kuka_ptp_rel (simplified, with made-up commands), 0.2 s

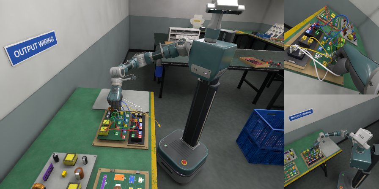R joints 48 50 -49 92 80 -58 -13, 582 -165 855, -3 14 -99, 74 67 7, 0, tips 16 40 123, 17 55 124, 7 45 63, -10 42 56, -22 41 51. Torso joints 654. Base. Camera 942 457 1425, -55 -64 -54, -78 62 5

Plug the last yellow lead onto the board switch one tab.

; hold
